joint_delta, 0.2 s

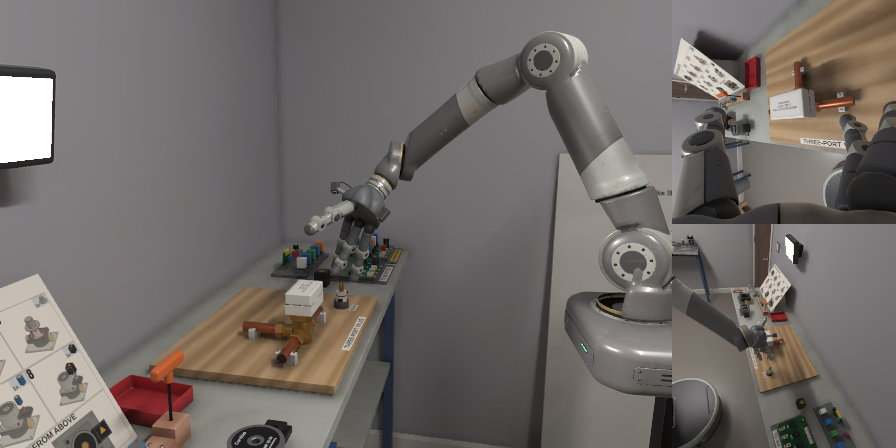R joints 29 22 -2 105 44 66 26, 659 -121 1067, 55 52 -65, -17 -70 -69, 152, tips 0 -93 176, 30 125 157, 0 90 178, -30 125 157. Torso joints 724. Base. Camera 443 1036 1379, 16 -96 -21, -99 -16 -1

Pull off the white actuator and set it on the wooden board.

R539497585511492467506500t500500500i500500500m500500500r500500500 B500500500
